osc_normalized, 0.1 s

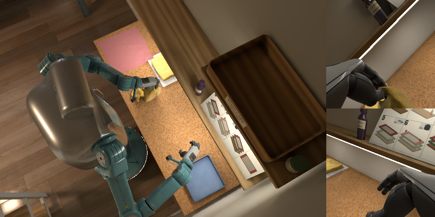R 338 -375 298, 9 46 -88, 100 -3 9, 52, tips 15 13 124, 21 80 126, 4 80 125. L 400 2 279, 22 -5 -97, -95 22 -22, 0, tips 10 -45 122, 21 -53 125, 4 -58 125. Base. Camera 108 -497 1698, 17 25 -95, 81 -59 -1

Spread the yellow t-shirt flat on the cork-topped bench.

[0.004, -0.004, 0.000, -0.012, 0.002, -0.002, -0.09, 0.000, 0.000, 0.000, 0.000, 0.000, 0.000, 0.000, 0.000, 0.000, -0.009, -0.086, -0.044, -0.006, 0.010, -0.018, 1.00, 0.000, 0.000, 0.000, 0.000, 0.000, 0.000, 0.000, 0.000, 0.000, 0.000, 0.000, 0.000]
